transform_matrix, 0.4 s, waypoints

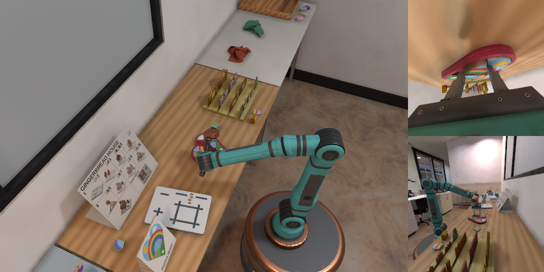R 559 -149 38, 5 -74 -68, 100 6 0, 52. Base. Camera 454 975 1453, 7 -66 -75, -99 -12 1
matrix: -0.041 0.998 0.045 0.559 0.674 0.061 -0.736 -0.149 -0.738 0.000 -0.675 0.038; gripper: 0.052
base: 0.000 0.000 0.000

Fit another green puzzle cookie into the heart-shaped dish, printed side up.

matrix: -0.041 0.998 0.045 0.560 0.674 0.061 -0.736 -0.148 -0.737 0.000 -0.675 0.037; gripper: 0.051
